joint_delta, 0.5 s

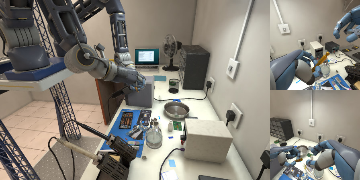R joints 26 47 2 114 -83 -50 82, 693 -167 316, -1 72 -70, 100 1 -1, 24, tips 13 21 104, 20 58 105, 5 58 105, -9 34 55. L joints -3 60 10 115 -31 -46 53, 696 -90 230, 0 -71 -71, -100 0 0, 1, tips 16 -27 90, 17 -44 92, 5 -38 53, -9 -36 47. Torso joints 724. Camera 813 -630 516, -21 87 -45, 98 20 -6

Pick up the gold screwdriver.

R456527520544652528356501i500500500m500500500r500500500 L500500500500500500500499t501492497i500507496m500500501r500500501
